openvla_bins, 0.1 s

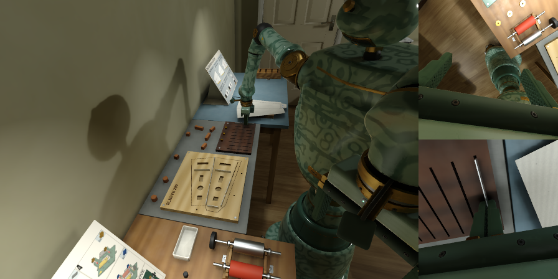R 220 -102 1328, 8 79 60, 25 -60 76, 2. L 202 147 309, 8 79 60, -43 -52 74, 110. Base. Camera 762, -8 -79 -60

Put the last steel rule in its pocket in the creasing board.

128 128 128 128 128 128 0 128 128 128 128 128 128 255 128 128 128
